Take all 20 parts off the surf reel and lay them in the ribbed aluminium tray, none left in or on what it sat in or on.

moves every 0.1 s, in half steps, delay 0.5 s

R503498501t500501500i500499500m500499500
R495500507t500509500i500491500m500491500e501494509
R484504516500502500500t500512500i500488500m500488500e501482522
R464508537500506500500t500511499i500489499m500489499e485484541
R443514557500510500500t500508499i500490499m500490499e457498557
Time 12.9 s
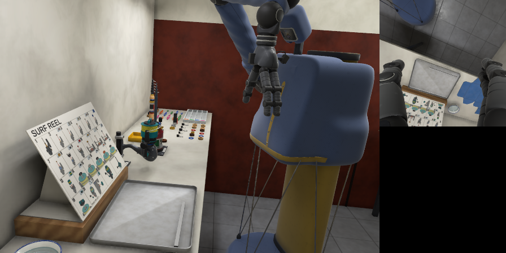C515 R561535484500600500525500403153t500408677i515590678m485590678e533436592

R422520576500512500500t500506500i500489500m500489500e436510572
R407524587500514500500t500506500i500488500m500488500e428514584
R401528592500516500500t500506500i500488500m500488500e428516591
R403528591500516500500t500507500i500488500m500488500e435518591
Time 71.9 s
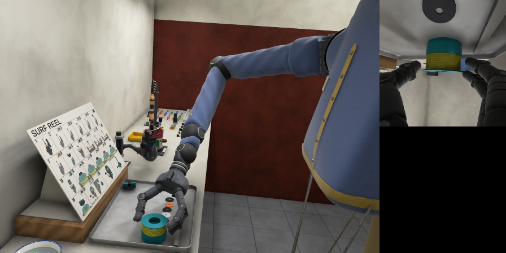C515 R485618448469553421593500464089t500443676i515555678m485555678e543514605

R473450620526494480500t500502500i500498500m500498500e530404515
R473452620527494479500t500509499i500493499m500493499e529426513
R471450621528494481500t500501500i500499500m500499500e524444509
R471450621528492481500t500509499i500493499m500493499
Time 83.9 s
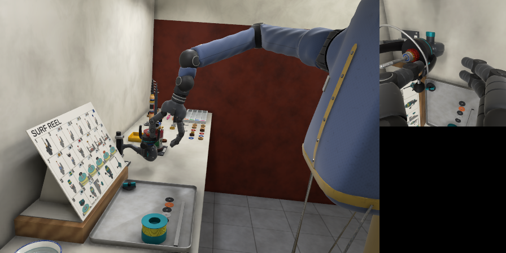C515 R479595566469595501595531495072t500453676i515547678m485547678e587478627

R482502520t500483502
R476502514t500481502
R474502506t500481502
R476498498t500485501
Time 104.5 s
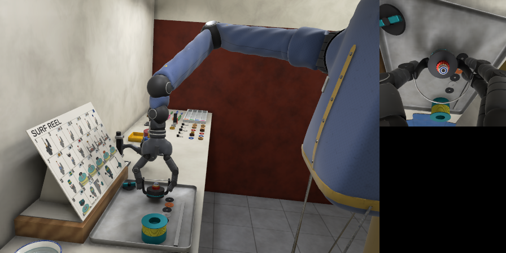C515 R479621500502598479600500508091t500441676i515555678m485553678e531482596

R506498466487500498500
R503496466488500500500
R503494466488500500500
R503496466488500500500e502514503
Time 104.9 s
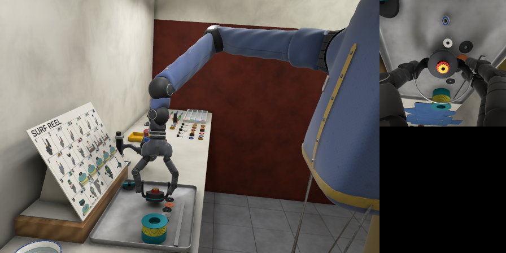C515 R480620493502595470600500508091t500441676i515555678m485553678e533486598

R503496466488500500500
R504496467488500500500
R504498467486500499500
R504498467481500499500
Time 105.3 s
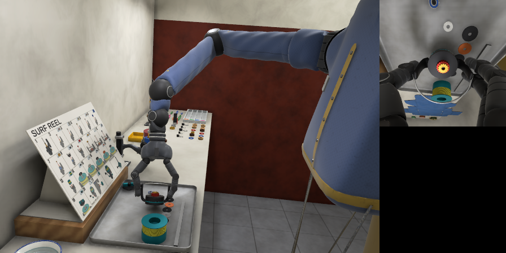C515 R481620486503592462600500508091t500441676i515555678m485553678e533490599

R504498467478502499500
R504498472478502499500
R504498475481500499500
R501496486488500500500
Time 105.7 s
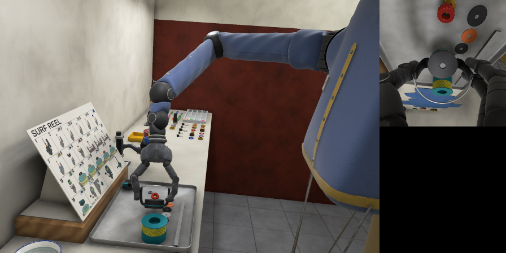C515 R481620479504589454600500508091t500441676i515555678m485553678e533493599

hold
hold
hold
R496492493510506501500
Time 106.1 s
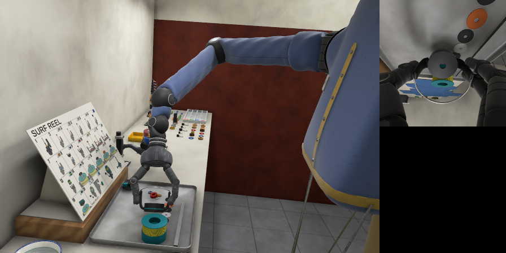C515 R482620473504581442600500507091t500441676i515555678m485553678e537500602

R489484485523514500500e465466472
R480474474537524499500e433448444
R474470467547532498500
R466470462548544495500
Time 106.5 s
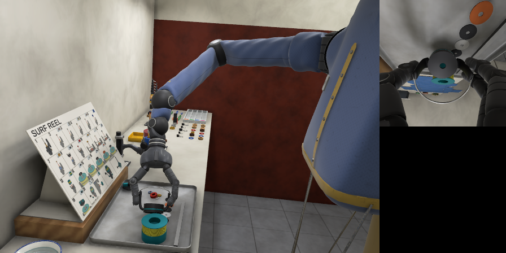C515 R481620473504580440600500507091t500441676i515555678m485553678e537500602

R460476456544556493500e398470377
R457486451535564489500e407482376
R456494445528570488500
R453496444523574489500
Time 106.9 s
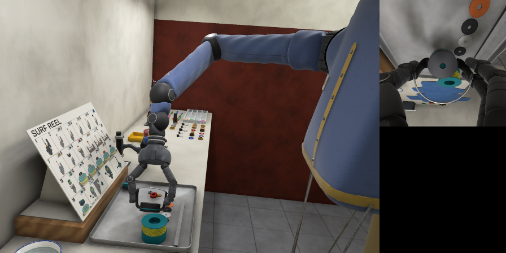C515 R477616469497591459600499491091t500441676i515555678m485553678e525491591

R455500443520574486500
R462510446515570486500
R472528452512562488500
R484538465508546493500e473536437
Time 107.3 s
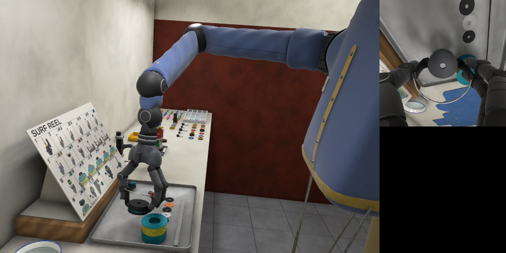C515 R468613460493599486586499449091t500441676i515555678m485553678e507486567

R495534480503526498500
R499526491501512502500
R501522497
R501514497
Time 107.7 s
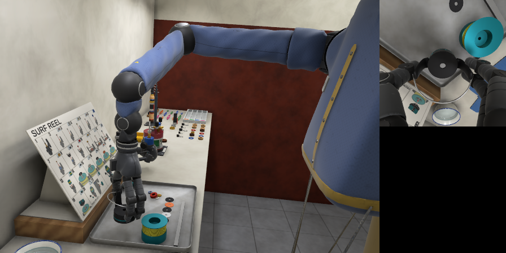C515 R460617450499600499550499414091t500441676i515555678m485553678e495491545

R502506496
hold
hold
hold
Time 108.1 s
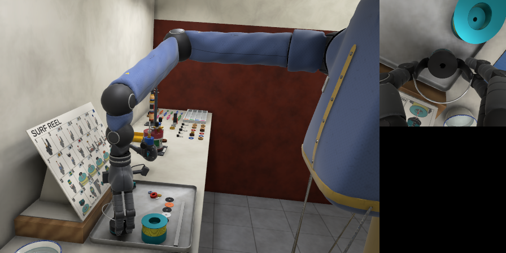C515 R459623448500600500539500408091t500441676i515555678m485553678e494495541

R502500499
R502502499
hold
hold
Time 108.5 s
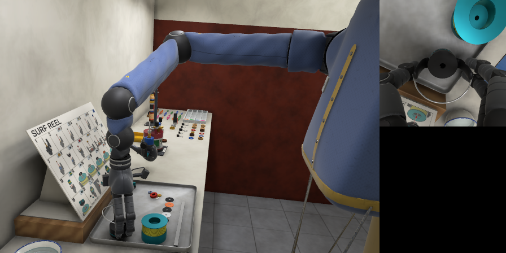C515 R459624447500600500539500408091t500441676i515555678m485553678e494496540

Rt500510500i500490499m500491499
Rt500501500i500500501m500500501
Rt500499500i500501500m500501500
Rt500498500i500503500m500502500
R501502497t500497500i500503500m500503500
R501500497t500493500i500508500m500510500
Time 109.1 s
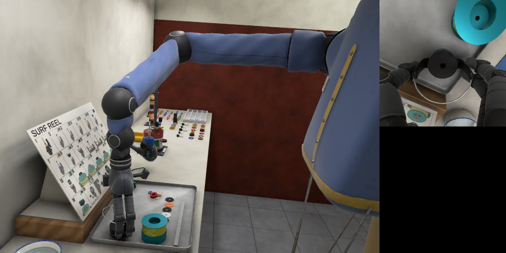C515 R459625447500600500539500408092t500440676i515556678m485554678e494497541

Rt500489500i500510500m500514500
Rt500492500m500510500
Rt500498500
hold
Rt500502500
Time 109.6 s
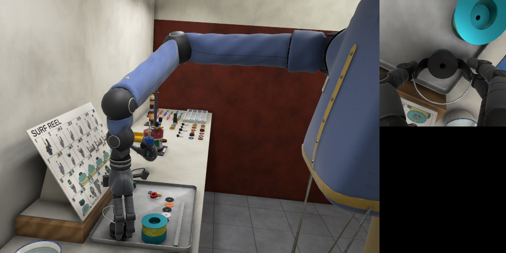C515 R459625447500600500539500408101t500436676i515560678m485558678e494497540

hold
R502492499
R502480499
R501458497
R501434497e501454506
R503422501e502418499
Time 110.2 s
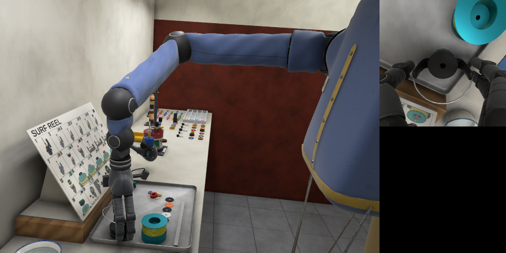C515 R459625447500600500539500408115t500430676i515568678m485568678e494497540

R506422506499502498500e507416508
R514442520496506498500t500508501i500492500m500493500
R526474540491514496500t500512501i500488500m500489500
R536502562487520494500t500511500i500488500m500489500e541506594
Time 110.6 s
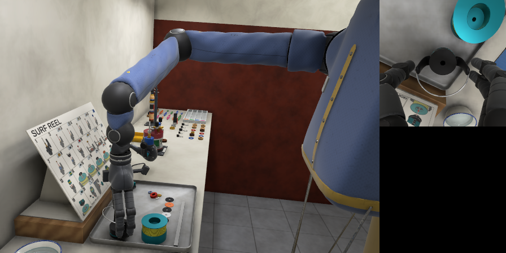C515 R459617447500600500539500408115t500430676i515568678m485568678e494491541

R545520580483526494500i500488500m500489500e558520619
R550526586481528495500t500504500i500488500m500489500e573538633
R557530590478530494500t500504500i500495500m500490500e589550640
R555530586479530496500t500506500i500495500m500495500e598550640
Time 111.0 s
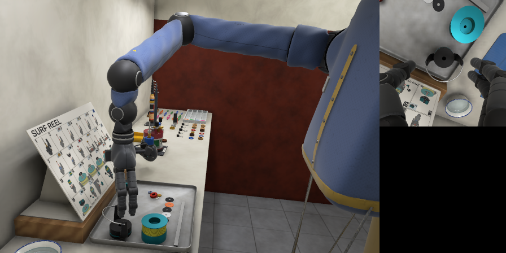C515 R462606452500600497534497406103t500437677i515562678m485562678e498480549

R550524582480528498500t500508500m500496500
R544524572483524498500t500502500i500495500m500495500
R535518552487518498500t500502500i500498500m500498500
R523510531491512501500t500504499i500497499m500497499
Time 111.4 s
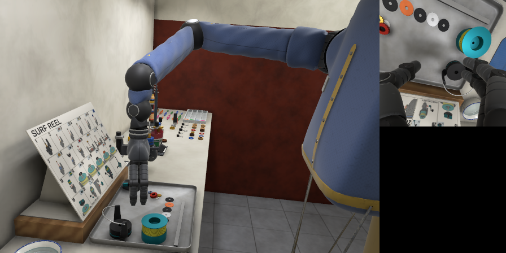C515 R472611469502599483515483403082t500444677i515549678m485549678e512486575

R510502513t500512499i500493499m500493499e525504523
Rt500502500i500501500m500502500
hold
hold
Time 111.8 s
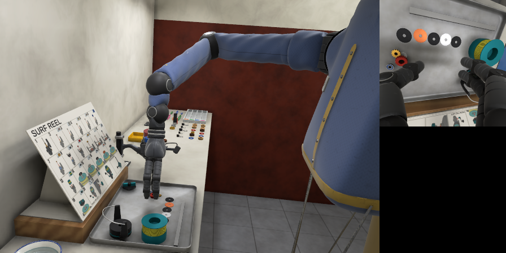C515 R481616484500596471498471404073t500450677i515545678m485544678e531494597

Rm500502500
hold
R504502502
R506510506
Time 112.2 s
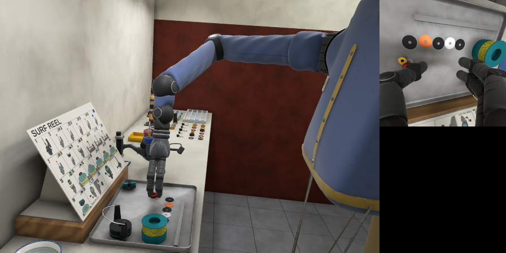C515 R482617486498595469496469405067t500455676i515544678m485544678e534495599

R512520512
R515530517
R514532515
R507526508
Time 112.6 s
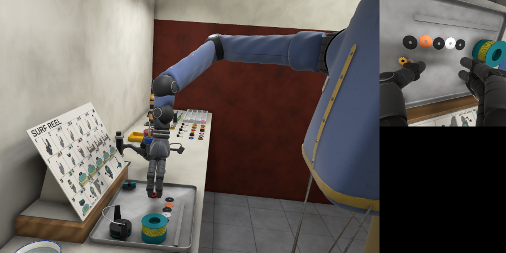C515 R482617487498595469496469405070t500453677i515545678m485546678e534495600

R503516501
hold
hold
R502496499500500500500
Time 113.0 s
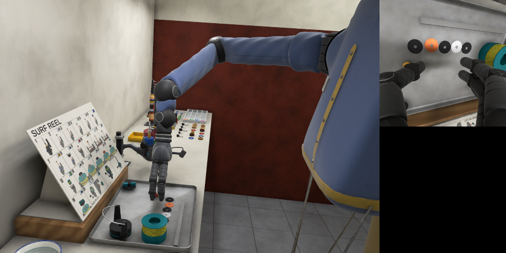C515 R484623490499595469496469405070t500453677i515545678m485546678e537498602

hold
R502498499
R501502497
R501506497
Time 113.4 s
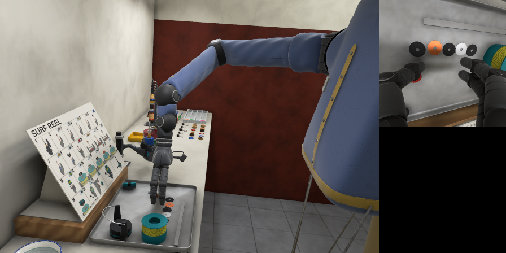C515 R485626490498595469496469405070t500453677i515545678m485546678e537500602

R501506497
R502506499
R501496497
R502496496
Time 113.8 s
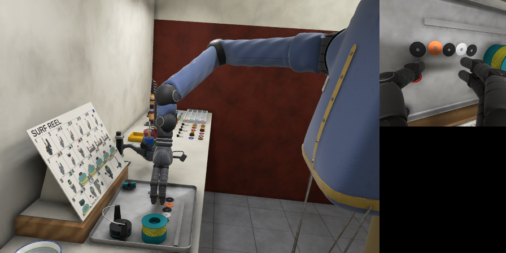C515 R485626490499595469496469405070t500453677i515545678m485546678e537500602

hold
hold
hold
hold
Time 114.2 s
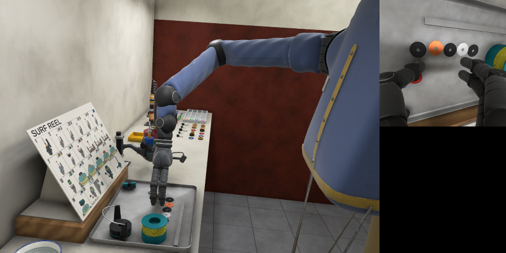C515 R485627491499595470496470405069t500454676i515545678m485546678e537501602

R496496500
R490492503
R483492507
R482496508500502500500
R482498508
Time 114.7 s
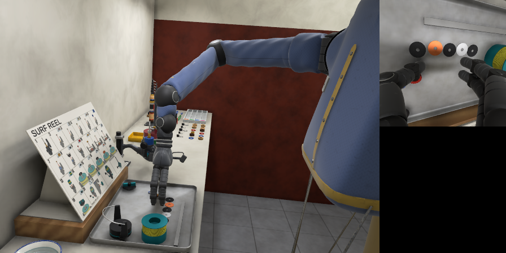C515 R485626490499595469496469405070t500453677i515545678m485546678e537501602

R484498509
R490498511
R500498512
R508498514
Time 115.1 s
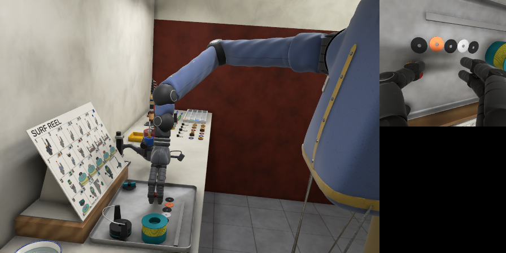C515 R481626492498595469495469405070t500453677i515545678m485546678e537500602

R515498514
R517498513
R517496513
R511486510
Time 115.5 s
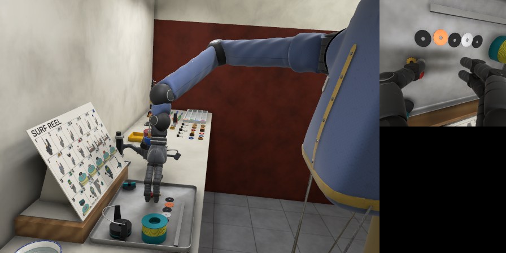C515 R479626494499595469495469405070t500453677i515545678m485546678e538500602

R506476506e510484508
R502468499e505482504
R502468496e505486504
R501476497e501490502
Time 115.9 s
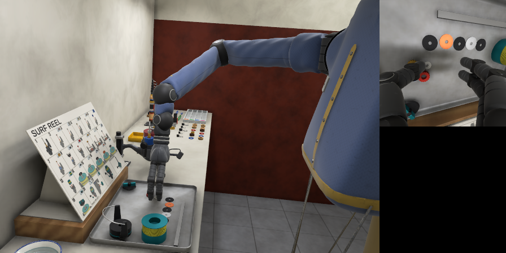C515 R482626498498595469495469405070t500453677i515545678m485546678e541500605

Re504500502
hold
hold
hold
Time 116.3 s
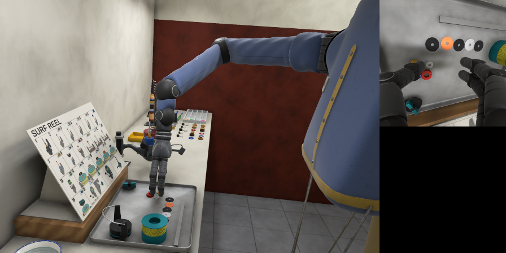C515 R483620499498595469495469405070t500453677i515545678m485546678e543497606

hold
R501484497
R501468497
R501440497
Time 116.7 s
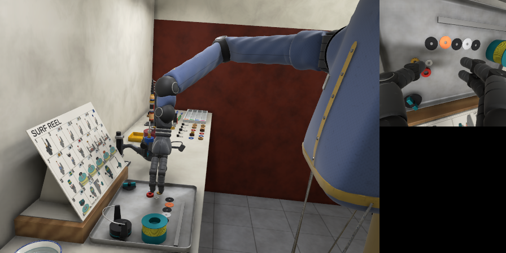C515 R483620499498595469495469405070t500453677i515545678m485546678e543496606

R502422499
R500412507500496500500e517454509
R497416518502490499500t500504500i500496500m500496500e514448508
R486430548506480499500t500505500i500495500m500495500e513450506
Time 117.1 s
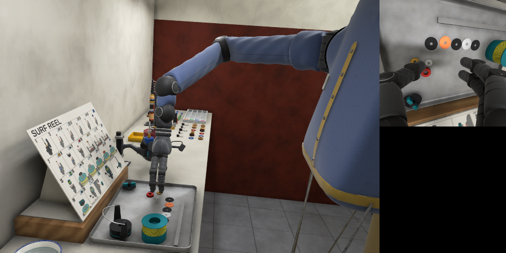C515 R483617499498595469495469405070t500453677i515545678m485546678e543495607

R476444574509468499500t500505500i500495500m500495500e512452505
R471452598513458502500t500501500i500499500m500499500e509450499
R470448608515454503500t500506499i500496499m500496499
R471446612515452503500t500502500i500498500m500497500
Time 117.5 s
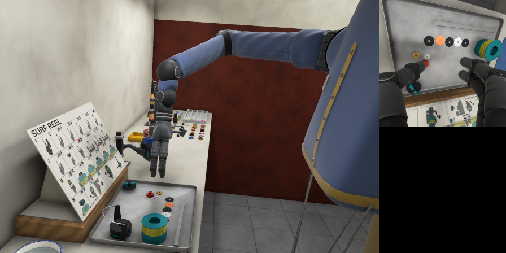C515 R482600501499595469498469405069t500454677i515545678m485545678e547486609

R471446612516452504500t500507499i500494499m500494499
R469448613516452507500t500499500i500500501m500499500e512450497
R469450613516450507500e512452497
R468456616514450508500e517462502
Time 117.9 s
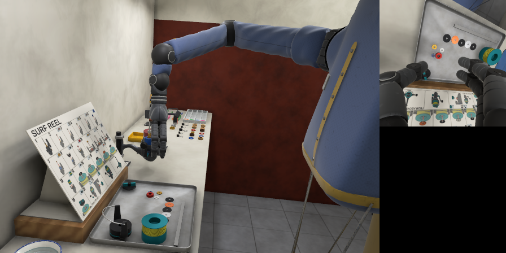C515 R477590520505597477524477406060t500459676i515540678m485541678e549475610

R470462615515452510500e521466504
R474472606512458509500e521454500
R478478589510464508500e518458499
R485484562508474507500
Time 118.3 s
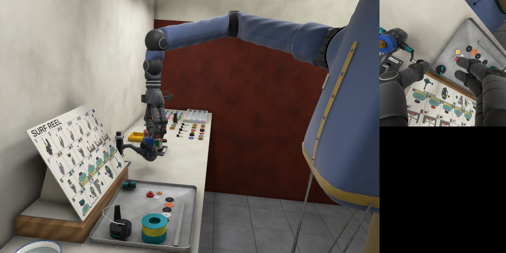C515 R470579544506599489556487418054t500461676i515538678m485537678e553465610

R491490536506484506500
R496494516
hold
hold
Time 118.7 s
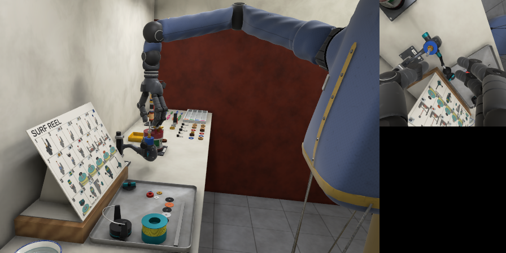C515 R464573567502600497579496439056t500460676i515539678m485538678e558456611

hold
R502508496
R502522496
R501546495
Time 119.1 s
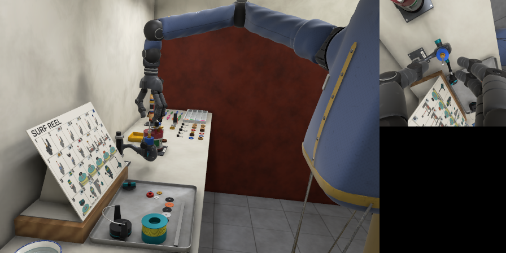C515 R463572572500600499583499444056t500460676i515539678m485538678e560455612

R500564496
R501576495e476534495
R502576496503500501500e479534496
R502564496e483536498
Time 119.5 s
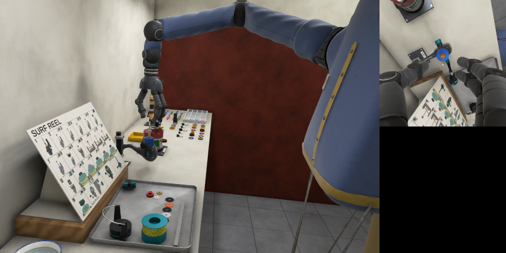C515 R463575572500600499583500444056t500460676i515539678m485538678e559456612

R502552496e489534502
R501536497e490522499
R503524498
hold
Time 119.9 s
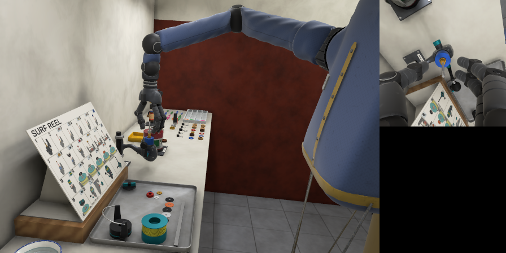C515 R463590571501600500583500444056t500460676i515539678m485538678e555463611

R501500497
hold
Rt500504500i500494499m500496500
hold
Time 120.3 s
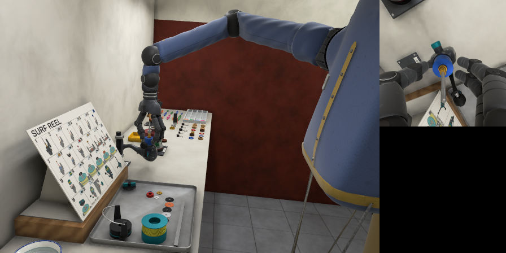C515 R463599571500600501583500444056t500460676i515539678m485538678e553467611

Rt500504501m500496501
Rt500504500i500496500m500496500
Rt500505500i500496500m500495500
Rt500505500i500496501m500495500
Rt500505500i500496500m500495500
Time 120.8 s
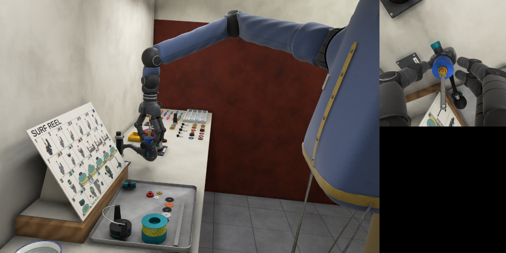C515 R463600571500600501583500444052t500462676i515536678m485536678e553467611

Rt500505500i500495500m500495500
Rt500499500i500495500m500495500
Rt500499500i500499500m500495500
Rt500508498i500495499m500495499
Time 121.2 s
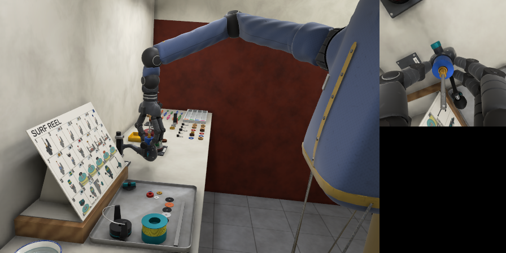C515 R463600571500600501583500444042t500467676i515531678m485531678e553467611

Rt500525492i500485495m500485495
Rt500531488i500479492m500480492
Rt500528488
Rt500531486i500477491m500478491
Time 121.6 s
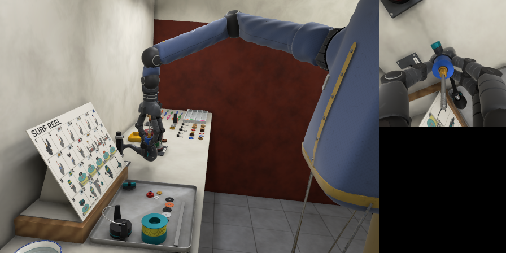C515 R463600571500600501583500444036t500468677i515527678m485526678e553467611

Rt500534484i500474490m500475490
Rt500537482i500471488m500472488
hold
hold
R502488496
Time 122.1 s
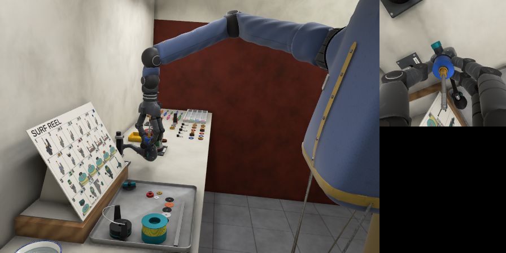C515 R463600571500600501583500444031t500472676i515526678m485524678e553467611

R502480496
R502472496
R503466498
R503464498
R501456497
R501454497
R501464497
R502478499
R501490497
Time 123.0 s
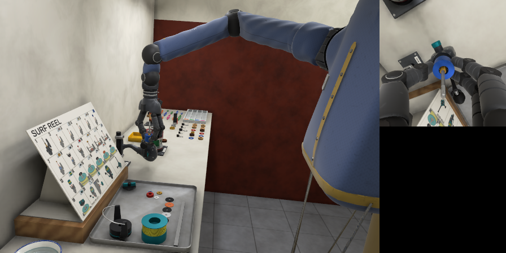C515 R463595571500600501583500444031t500472676i515526678m485525677e555465611

hold
hold
R503484498t500534484i500473489m500474489
R503466498t500529487i500477491m500478491e504486500
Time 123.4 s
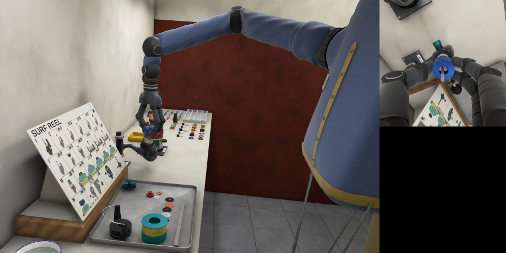C515 R463587571500600500583500444031t500472676i515526678m485525677e556462612

R501438497t500526490i500479493m500480493e508472498
R502420496t500524491i500481494m500482494e513468499
R505420493t500522492i500482494m500483494e513470499
R510438485499498498500t500521492i500483494m500484494e508478498
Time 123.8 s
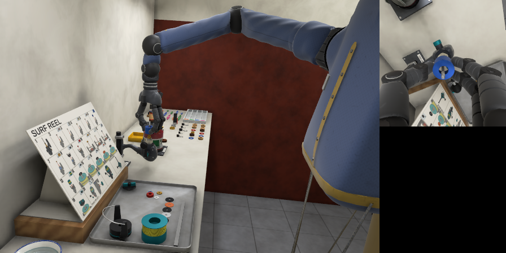C515 R463587571500600501583500444031t500472676i515526678m485525677e556462612

R521474469499496498500t500520493m500485495e504492500
R532510451500494500500i500484495e501506502
R544542433500492500500t500519493
R555560419500490500500
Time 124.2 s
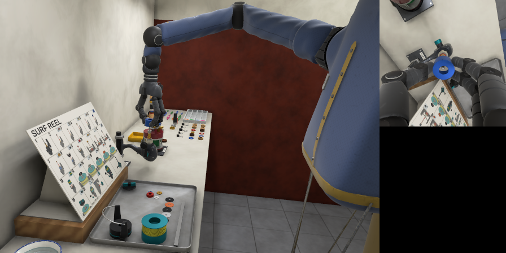C515 R463574571499600500583501444031t500472676i515526678m485525678e560455612

R561570411500490500500
R562572408500490500500t500518494i500485495m500486495e476532495
R561572406499488498500e469530490
R563572405499488498500e466532490
